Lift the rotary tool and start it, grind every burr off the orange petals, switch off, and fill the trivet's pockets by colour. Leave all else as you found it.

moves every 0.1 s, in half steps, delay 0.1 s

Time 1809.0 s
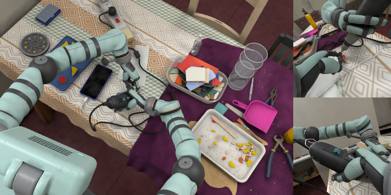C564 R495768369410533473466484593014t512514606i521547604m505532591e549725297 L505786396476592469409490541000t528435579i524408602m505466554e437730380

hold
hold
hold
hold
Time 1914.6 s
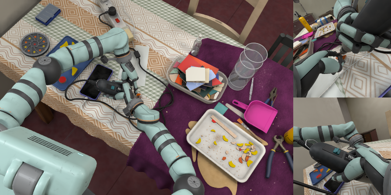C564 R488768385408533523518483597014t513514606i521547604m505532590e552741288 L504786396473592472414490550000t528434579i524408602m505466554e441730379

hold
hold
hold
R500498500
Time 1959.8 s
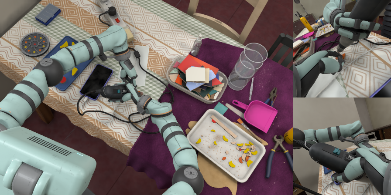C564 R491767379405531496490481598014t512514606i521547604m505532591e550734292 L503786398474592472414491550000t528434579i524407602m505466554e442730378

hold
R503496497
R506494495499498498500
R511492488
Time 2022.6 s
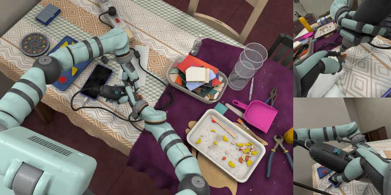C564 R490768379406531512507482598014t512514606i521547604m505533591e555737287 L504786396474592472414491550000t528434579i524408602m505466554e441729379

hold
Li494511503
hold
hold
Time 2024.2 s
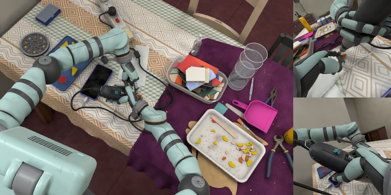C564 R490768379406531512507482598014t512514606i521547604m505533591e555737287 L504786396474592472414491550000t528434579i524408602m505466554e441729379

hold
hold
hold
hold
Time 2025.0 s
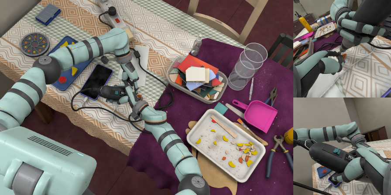C564 R490768379406531512506481598014t512514606i521547604m505533591e555737287 L504786396474592472414491550000t528434579i524408602m505466554e441729379

hold
hold
R501496502
Li494510503
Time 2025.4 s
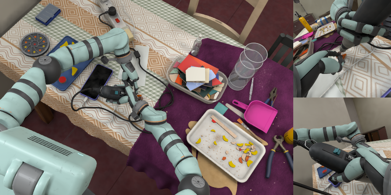C564 R490768379406531512506481598014t512514606i521547604m505533591e555737287 L504786396474592472414491550000t528434579i524408602m505466554e441729379

hold
hold
hold
R502498499
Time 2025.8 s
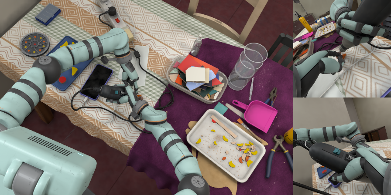C564 R490768379406531512507482598014t512514606i521547604m505533591e555737287 L504786396474592472414491550000t528434579i524408602m505466554e441729379

Li494511504
hold
hold
Li495509503
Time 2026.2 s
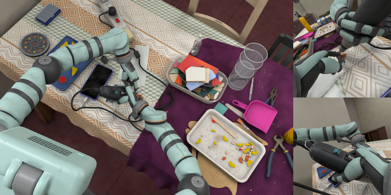C564 R490768379406532512507482598014t512514606i521547604m505533591e555737287 L504786396474592472414491550000t528434579i524407602m505466554e441729379

Li494510503
R503496497
R506494492498498501500 Li494510503
R517486477497494500500
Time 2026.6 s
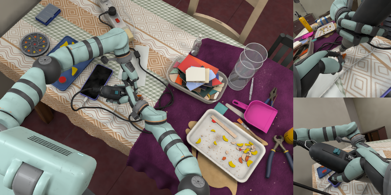C564 R490768379406532512507482598014t512514606i521547604m505533591e555737287 L504786396474592472414491550000t528434579i524407602m505466554e441729379

R532478460499488498500
R544472444497484497500
R554468431496480498500
R559464427496476498500 L495508497i494510502
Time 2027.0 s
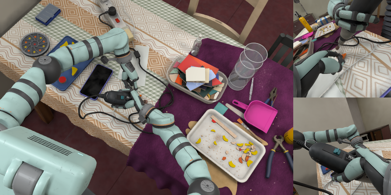C564 R496765371406532505499483599014t512514606i521547604m505533591e562732282 L504786396474592472414491550000t528434579i524407602m505466554e441729379

R559462427495474497500 L495496497
R557464425495474497500e536452459 L496484495506494508500
R556462424495476497500e532458457 L498474494508486506500i496509502
R553462423495476497500e526454462 L501472492511470504500i500502500
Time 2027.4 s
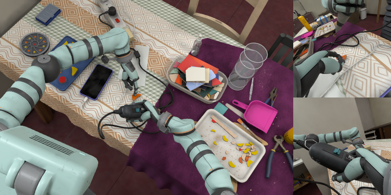C564 R509758355407534488483486598014t512514606i521547604m505533591e572721272 L504785396472592473413488549000t528434579i520414604m505466554e438728380

R552462425495476497500 L505480488514456501500i504494499
R542470441497480497500 L508490485516448500500i505492498
R529480460499486498500 L510494487516444500500i504493498
R516488479499492498500 L510494487514444498500
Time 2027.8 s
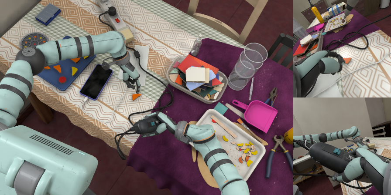C564 R520751338410535472467489594014t511514606i521547604m505533591e578711262 L506781394479595475403482514000t528434579i523411603m505466554e424722384

R506492492 L510494487514446498500
R502496499499498498500 L510494487516446500500
L510492487516444500500i500499500
R499496496 L511492485514444498500
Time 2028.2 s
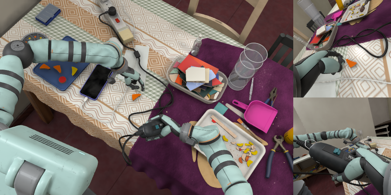C564 R522750337411535470464490593014t511514606i521547604m505533591e578710262 L509781391489597480406483471000t528434579i524408602m505466554e420716385

L511494485514444498500
L511494485516444500500
L511494485516444500500
L512494487516444500500
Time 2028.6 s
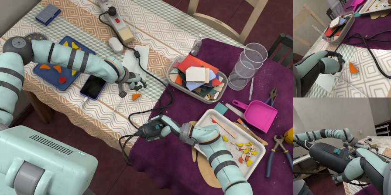C564 R522750336411535469464490593014t511514606i521547604m505533591e578710262 L511780389497599488426489433000t528434579i524407602m505466554e424713385

L512492487516444500500
L510492487513452500500
L508496488510462499500e548498491
L505496493507478499500
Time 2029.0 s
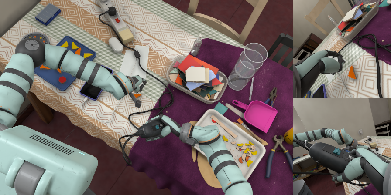C564 R522750336411535469464490593014t511514606i521547604m505533591e578710262 L514779387500600497453497412000t528434579i524407602m505466554e432714384

L499496496503492500500
R497494500
hold
L499498498
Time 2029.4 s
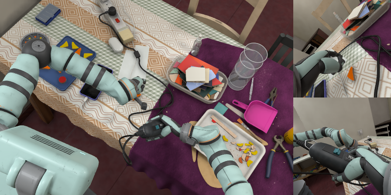C564 R522750337411535469464490593014t511514606i521547604m505533591e578710262 L515779386500600500462500407000t528434579i524407602m505466554e436713383

hold
hold
R497496497
hold
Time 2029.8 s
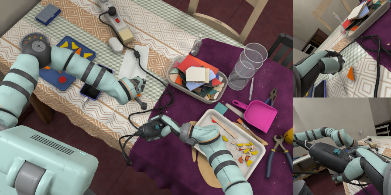C564 R522750337411535469464490593014t511514606i521547604m505533591e578710262 L515779386500600500462500407000t528434579i524407602m505466554e436713383

R497494497
hold
hold
hold
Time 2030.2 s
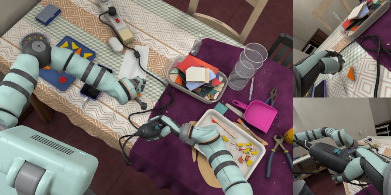C564 R522750336411535469464490593014t511514606i521547604m505533591e578710262 L515779386500600500462500407000t528434579i524407602m505466554e436713383

L510498512500484500500
L525498529500468500500
L531498534501462502500
L529498531501466502500
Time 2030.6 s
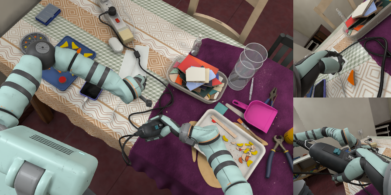C564 R522750336411535469464490593014t511514606i521547604m505533591e578710262 L517779389500600499473499404000t528434579i524407602m505466554e440713382

L516496518502480499500
hold
hold
hold
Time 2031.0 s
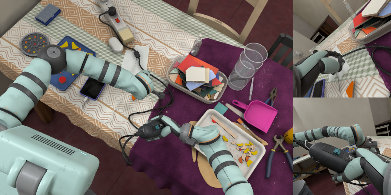C564 R522750336411535469464490593014t511514606i521547604m505533591e578710262 L522779394500600500489500401000t528434579i524407602m505466554e447714379

R499496498
hold
hold
hold
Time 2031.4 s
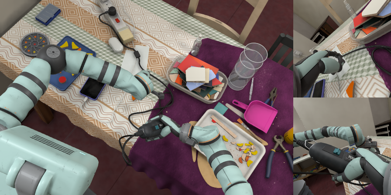C564 R522750336411535469464490593014t511514606i521547604m505533591e578710262 L522779394500600500489500401000t528434579i524407602m505466554e447714379

hold
hold
hold
hold
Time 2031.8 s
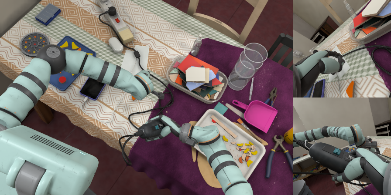C564 R522750336411535469464490593014t511514606i521547604m505533591e578710262 L522779394500600500489500401000t528434579i524407602m505466554e447714379

hold
hold
hold
hold
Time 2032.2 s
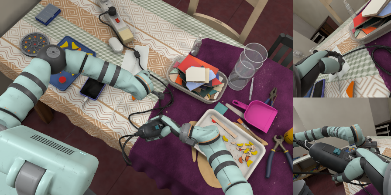C564 R522750336411535469464490593014t511514606i521547604m505533591e578710262 L522779394500600500489500401000t528434579i524407602m505466554e447714379

hold
hold
hold
hold
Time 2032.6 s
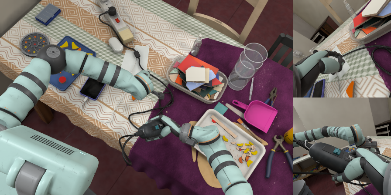C564 R522750336411535469464490593014t511514606i521547604m505533591e578710262 L522779394500600500489500401000t528434579i524407602m505466554e447714379

hold
hold
hold
hold
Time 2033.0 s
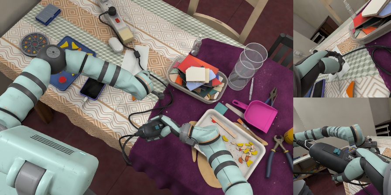C564 R522750336411535469464490593014t511514606i521547604m505533591e578710262 L522779394500600500489500401000t528434579i524407602m505466554e447714379

hold
Lt499504505i499501500
Lt498520519i496501501m500500502
Lt493544527i492502502m500499504
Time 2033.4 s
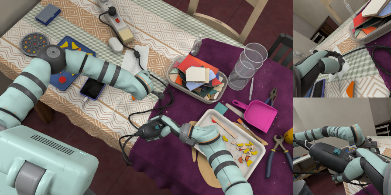C564 R522750336411535469464490593014t511514606i521547604m505533591e578710262 L522779394500600500489500401000t528435580i524408602m505466554e447714379

Lt488564520i491503502m501498507
Lt488553508i493503501
Lt490537497m500499504
Lt495518496m500499503
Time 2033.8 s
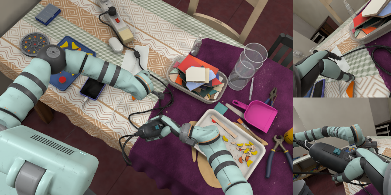C564 R522750336411535469464490593014t511514606i521547604m505533591e578710262 L522779394500600500489500401042t518492607i514410604m505465560e447714379

hold
Lt499500500i500501500m500499501
L497496497500506500500t500490501i500507501
L496496495500514500500t500485501i500512501
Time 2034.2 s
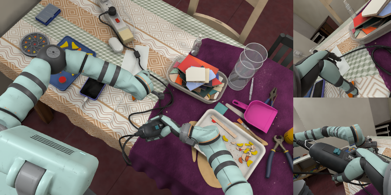C564 R522750336411535469464490593014t511514606i521547604m505533591e578710262 L522779394500600500488500401057t513508604i513414605m505463563e446714380

L493498495500528500500t500487500i500510500
L492498494500542500500t500490500
L489498493500552500500t500489500i500507499
L488498492500556500500t500487500i500510500
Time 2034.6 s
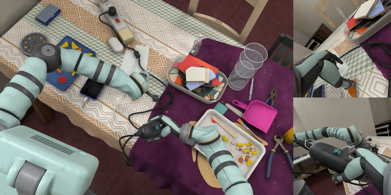C564 R522750336411535469464490593014t511514606i521547604m505533591e578710262 L521780393499600500464500407035t513492605i513427606m505463563e439715382

L489498491499556498500i500511500e457498511
L491498492499556498500t500498500i500505500e461496510
L489498493500558500500t500498500i500505500e464498507
L489500493500558500500t500496499i500507499m500500499
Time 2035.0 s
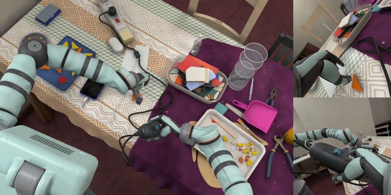C564 R522750336411535469464490593014t511514606i521547604m505533591e578710262 L519780392500600500432500426020t513482605i513437606m505463563e431714384

L491498492500556500500t500501500i500502500m500500499
L489498491500556500500t500499500i499500500m500501500
L491498492499558498500m500500501
L491498492497558500500
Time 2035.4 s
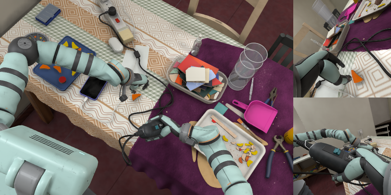C564 R522750336411535469464490593014t511514606i521547604m505533591e578710262 L517780390499600501408500462017t513482605i513440606m505463562e425713385

L489498493500556500500
L491498492500558500500
L489498491500558500500i500501500
L491498489500558500500
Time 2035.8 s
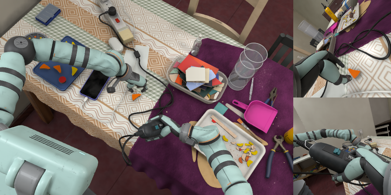C564 R522750336411535469464490593014t511514606i521547604m505533591e578710262 L515781389500600500400500504016t513481605i512440606m505463563e423714385

L491498489500556500500
L492498491500554500500
L494498492500544500500
L494498492500530500500
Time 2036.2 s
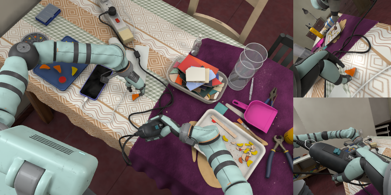C564 R522750336411535469464490593014t511514606i521547604m505533591e578710262 L514781388500600500412500548016t513481605i512441606m505463563e425721384

L495498497500516500500
hold
hold
hold
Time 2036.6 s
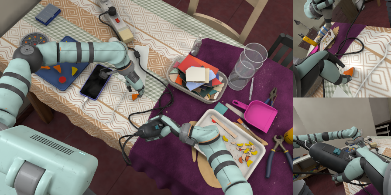C564 R522750336411535469464490593014t511514606i521547604m505533591e578710262 L513781387500600499418500557016t513481605i512441606m505463563e426722384

L499504496
L499514496503500500500
L497518497
L497518497
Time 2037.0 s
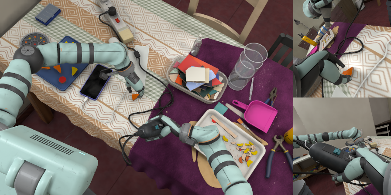C564 R522750336411535469464490593014t511514606i521547604m505533591e578710262 L513784387500600500418499557016t513481605i512441606m505463563e427724384

L499514498
L499508498
hold
hold
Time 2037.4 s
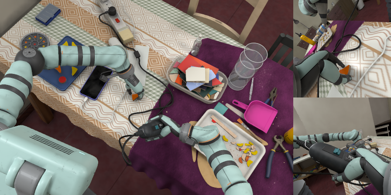C564 R522750336411535469464490593014t511514606i521547604m505533591e578710262 L513787387500600500418499557016t513481605i512441606m505463563e427725383

hold
Lt500495500i500506500
hold
Lt500495500i501507500
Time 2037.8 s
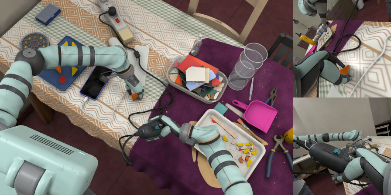C564 R522750336411535469464490593014t511514606i521547604m505533591e578710262 L513787387500600500418499557015t513480605i512442606m505463563e427725383

Lt500499500i501503500
Lt500496499i501505499m500500498
Li500505498m500500497
Lt500493498i500507498
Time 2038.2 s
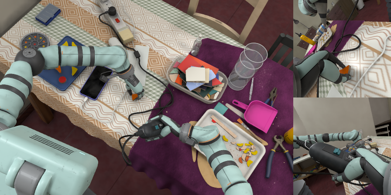C564 R522750336411535469464490593014t511514606i521547604m505533591e578710262 L513787387500600501418499557010t513477605i513446606m505463562e427725383

Lm500500497
hold
Lt501494499m500500498
hold
